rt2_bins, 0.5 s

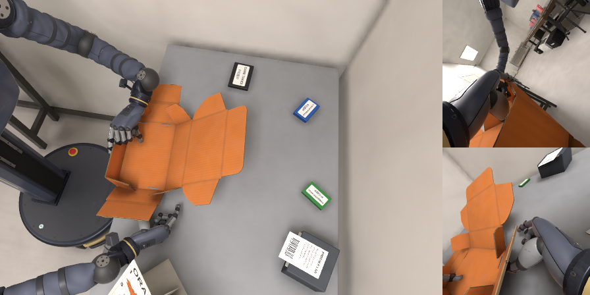R 568 -112 835, -12 92 -38, 99 9 -10, 57, tips 14 -3 124, 15 96 125, 6 43 74, -10 40 66, -21 39 60. L 405 57 839, 11 -60 -79, 46 74 -49, 67, tips 7 8 122, 16 -105 124, 6 -43 74, -10 -40 67, -21 -39 60. Base. Camera 762 -294 1732, -5 41 -91, 98 18 2

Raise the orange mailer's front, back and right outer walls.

0 128 149 136 121 166 143 103 129 128 129 128 128 128 128 128 128 128 128 128 128 127 128 128 128 128 129 129 130 84 128 128 128 128 132 129 128 128 128 128 128 128 128 128 128 128 128 128
